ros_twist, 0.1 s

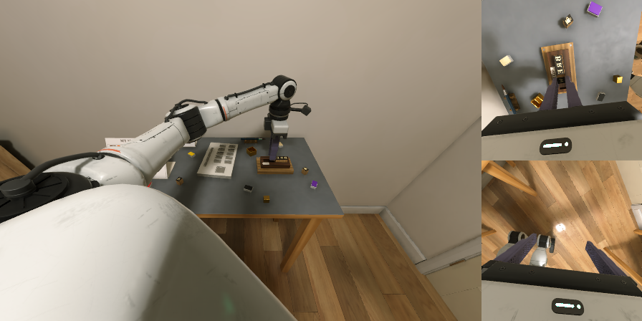R 360 -270 947, 0 0 -100, 0 -100 0, 128. L 577 326 849, 0 0 -100, -71 -70 0, 19. Head 45 41. Camera 129 59 1262, 53 53 -66, 71 -71 0

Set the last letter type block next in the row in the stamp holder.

right_twist: {linear: {x: 0.000, y: 0.000, z: 0.000}, angular: {x: 0.00, y: 0.00, z: 0.00}}
right_gripper: {position: 0.128}
left_twist: {linear: {x: 0.000, y: 0.000, z: -0.015}, angular: {x: 0.00, y: 0.00, z: 0.00}}
left_gripper: {position: 0.000}
head: {pan: 0.00, tilt: 0.00}
